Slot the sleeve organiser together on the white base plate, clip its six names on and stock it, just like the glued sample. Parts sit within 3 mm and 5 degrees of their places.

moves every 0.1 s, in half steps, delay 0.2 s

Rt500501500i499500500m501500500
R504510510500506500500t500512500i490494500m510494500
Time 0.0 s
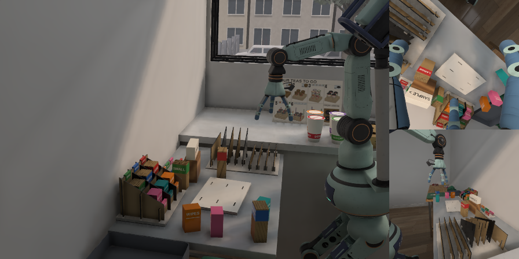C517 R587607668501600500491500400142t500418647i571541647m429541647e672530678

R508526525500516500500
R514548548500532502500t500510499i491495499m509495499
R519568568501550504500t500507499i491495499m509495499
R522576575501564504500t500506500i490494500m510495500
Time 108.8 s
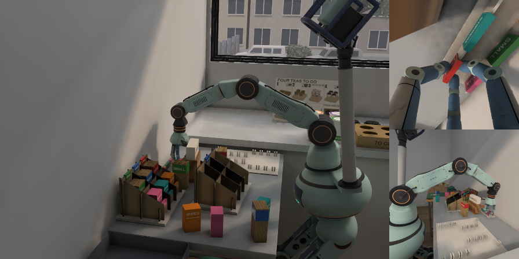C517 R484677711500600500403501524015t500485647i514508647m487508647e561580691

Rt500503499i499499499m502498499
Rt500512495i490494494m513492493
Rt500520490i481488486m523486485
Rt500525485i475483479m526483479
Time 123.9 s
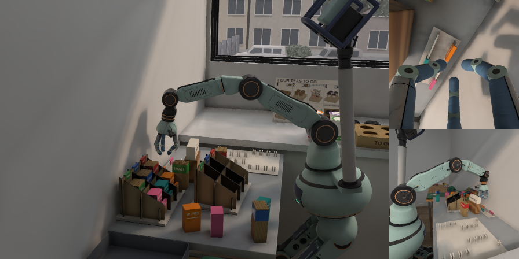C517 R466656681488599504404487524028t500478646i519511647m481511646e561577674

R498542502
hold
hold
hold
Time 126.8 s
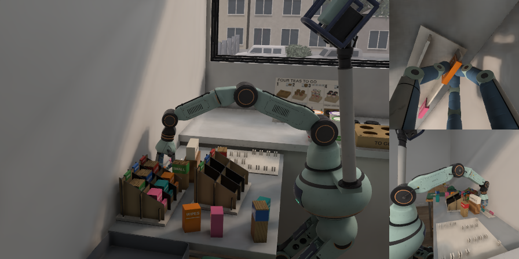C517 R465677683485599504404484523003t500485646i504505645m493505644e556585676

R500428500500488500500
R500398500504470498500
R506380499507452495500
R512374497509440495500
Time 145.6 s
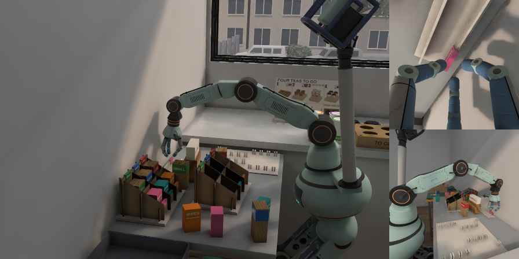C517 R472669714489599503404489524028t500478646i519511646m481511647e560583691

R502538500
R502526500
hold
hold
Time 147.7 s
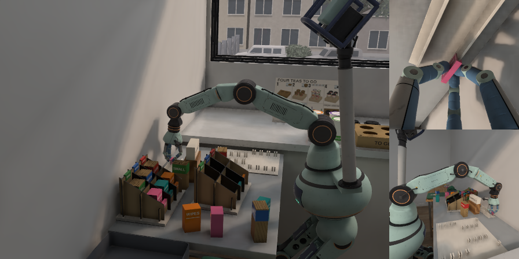C517 R473677714490599503403489522004t500484646i504505646m492505645e559585692

R500446498500498500500
R500414500502484500500
R500392500504468498500
R503374496504456498500
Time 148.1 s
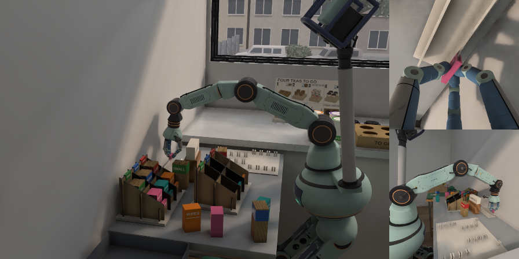C517 R473671714490599503403489522003t500485646i503504645m493504644e560583691

R512372484503448496500
R527386458505442495500
R544408432505438495500
R557442410505436495500
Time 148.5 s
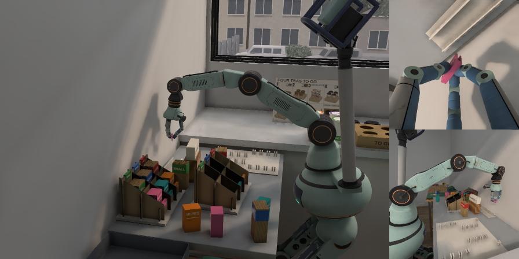C517 R474643712490600502401491486003t500485646i503504645m493504644e564575690

R564474401505436495500
R566494399505434493500
R564500401503432494500
R562504401501432496500
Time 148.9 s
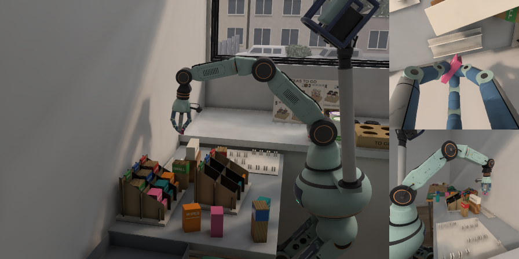C517 R485632695492600502416494447003t500485646i503504645m493504644e575558681

R561504406501434496500
R563502405503434496500
R561502408503434496500
R559502406501434494500
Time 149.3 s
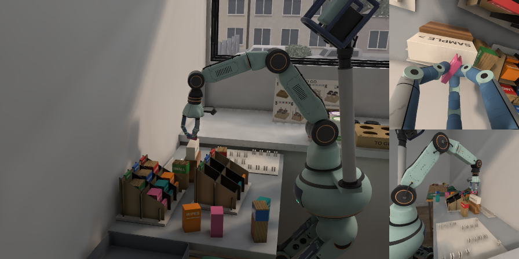C517 R500633671494600501458499409003t500485646i503504645m493504644e587548673

R559502406501434496500
R561504406499434496500
R563502405499434496500
R562502401499434496500
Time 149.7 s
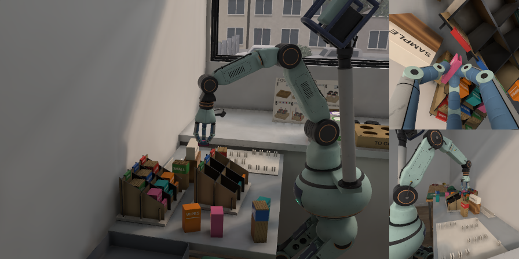C517 R512633653496600501501501400003t500485646i503504645m493504644e596542667

R566504397499432496500
R567506395499434496500
R567512395499436496500
R566536399498436496500
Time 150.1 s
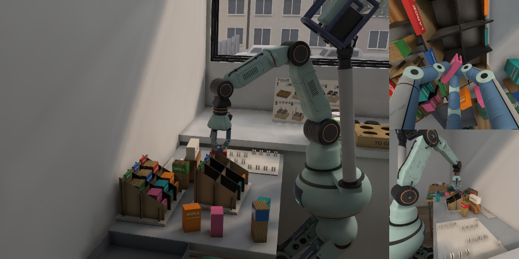C517 R528634629498600500554501416003t500485646i503504645m493504644e602539662

R557566410498440496500
R540594434498448498500
R522604463498458498500
R508592485498468498500
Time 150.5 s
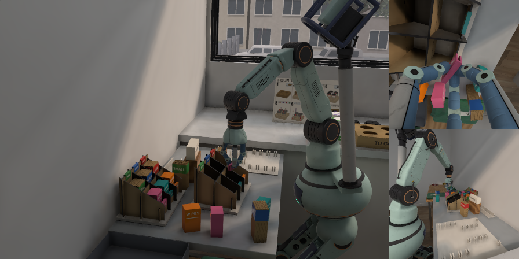C517 R541644609501600500586499449003t500485646i503504645m493504644e603540656

R502562498498480498500
R500532502498490500500
hold
hold
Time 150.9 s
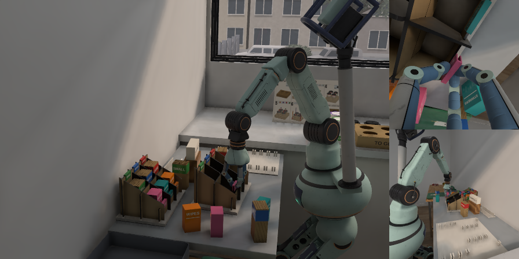C517 R543661606502600499595497469003t500485646i503504645m493504644e596545649

hold
R500506502498498502500
R500514502497496504500
R500526502
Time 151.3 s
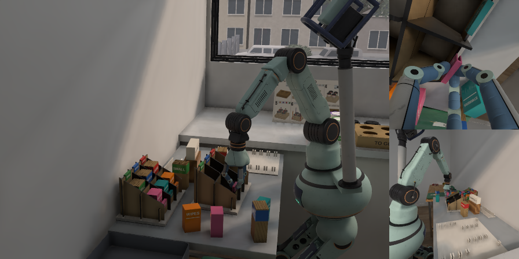C517 R543661606502600499595498469003t500485646i503504645m493504644e596545649

R500536502
R498534500
R500524500
hold
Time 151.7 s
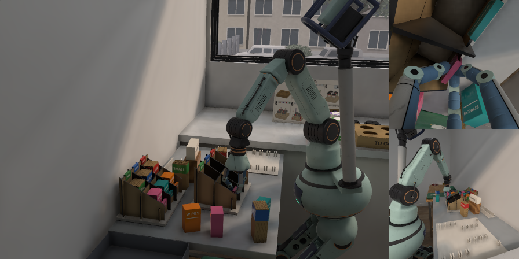C517 R543668606500600497596499471003t500485646i503504645m493504644e594546649

hold
hold
hold
Rt500512495i487491491m512493492
Rt500499500i499500500m501500500
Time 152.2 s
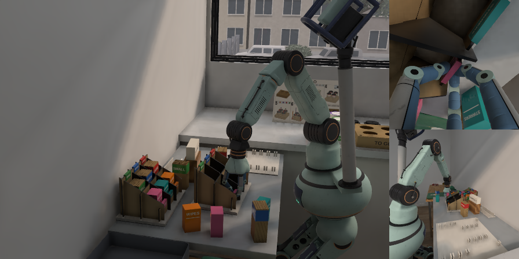C517 R543670606500600497596499471003t500485646i503504645m493504644e593547648

R500498500t500498500i502501500m498501500
Rt500496500i503502500m497502500
Rt500497499i503502499m497502499
hold
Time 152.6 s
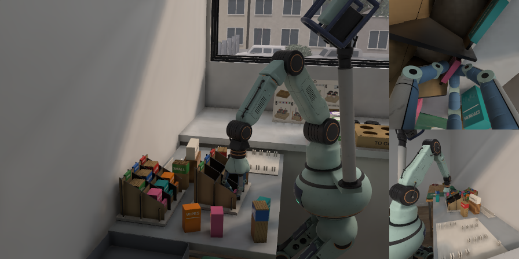C517 R543669606500600497596499471008t500482647i505506646m491506645e593547648

Rt500501500i508504501m496502501
Ri509503501m495502502
hold
R500490500m497502501
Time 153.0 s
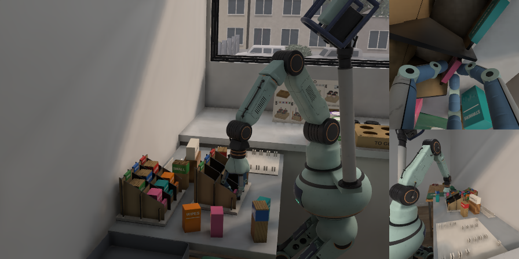C517 R543669606500600497596499471015t500480646i510508646m488508645e593547648

R500472500i502500501m498501501
R499446508500514500500t500499501
R497422521500540498500t500499500
R493420539500560498500
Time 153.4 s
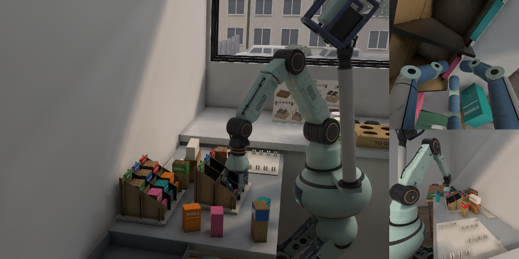C517 R543667606500600497596499471021t500481646i516510646m484509646e594546649

R489440558501566496500
R486464568501568496500
R485478570501568496500
R487484570501570496500
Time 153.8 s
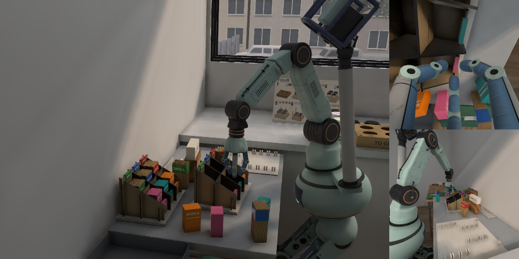C517 R541650616500600497573498432022t500480646i517510647m484509647e602540656

R488486568502568498500
R488486564502568498500
R488486564502570498500
R488486564504570498500
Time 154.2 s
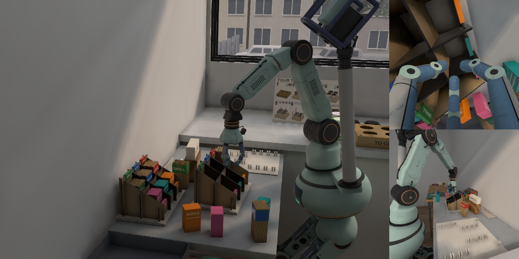C517 R539647629501600498536497407022t500480646i517510647m484509647e605538662

R488486562503570496500
R487486560502568498500
R489486560502568498500
R490486562504570498500
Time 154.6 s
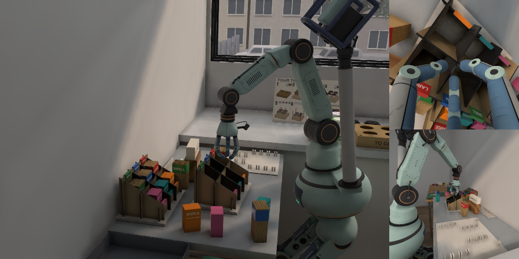C517 R536644645503600498478499402022t500480646i517510647m484509647e606537666

R488486564504570498500
R488486564504568498500
R486486566504568498500
R487484570504568498500
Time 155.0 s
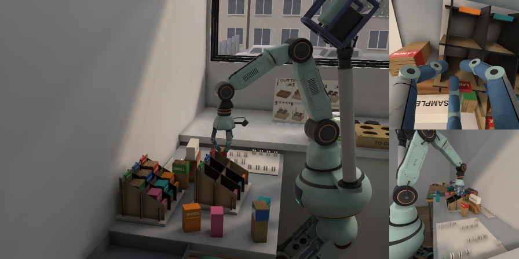C517 R533641658503600498432501427022t500480646i517510647m484509647e607536669

R487484572504568499500
R485492574504568499500
R484504579504566498500
R486520566504556498500
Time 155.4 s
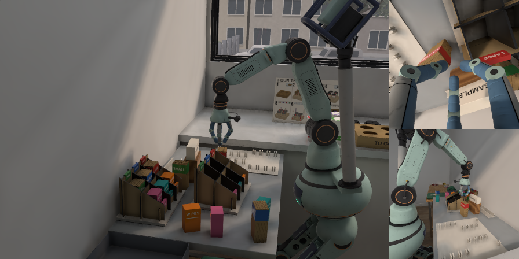C517 R531637674504600499405503470022t500480646i516510647m484509647e607537672

R493536537504540499500
R498534514502524500500
hold
hold
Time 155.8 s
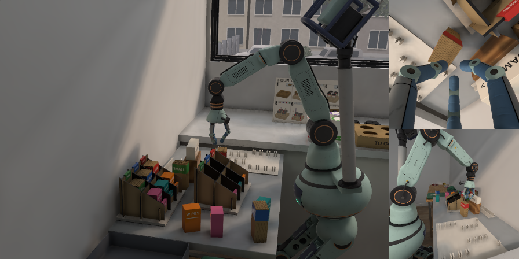C517 R528642685505600499400505505022t500480646i516510647m484509647e602539676

hold
Rt500487501i495497500m505497500
Rt500482503
Rt500482503
Rt500482501
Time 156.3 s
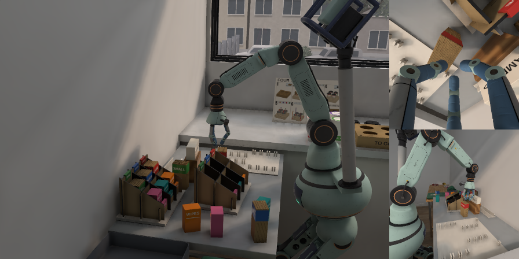C517 R528644685505600499401505509023t500477647i516509647m484509647e601539676

Rt500484499
Rt500485498
Rt500487498
hold
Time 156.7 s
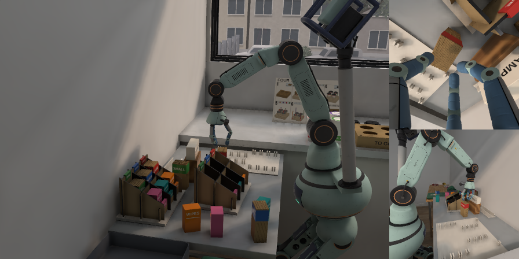C517 R528644685505600499401505509033t500453649i512507647m488507647e601539676

hold
R498512498502500500500
R498522496
R498532496
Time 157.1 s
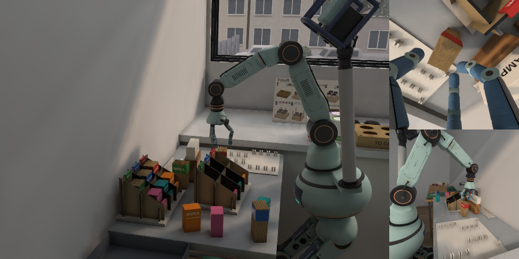C517 R528644685505600499401505509041t500441647i512507647m489507647e601539676

R500536500500498500500
R502530500
R504520499500500500500
R504510499
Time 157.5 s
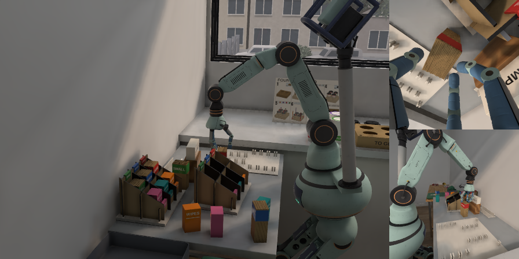C517 R528650685505600500400505508041t500440647i512507647m489507647e598541676

hold
hold
Rt500511500
hold
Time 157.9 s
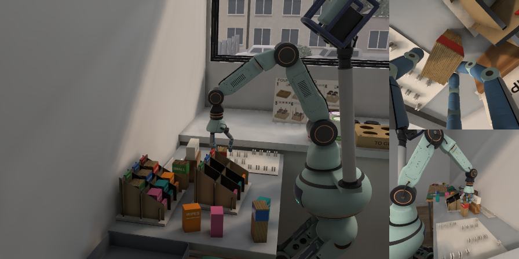C517 R529653685505600500400505508041t500440647i512507647m489507647e597541676

hold
Rt500504499
Rt500506499i500499499
Rt500507499i501499499m499499500
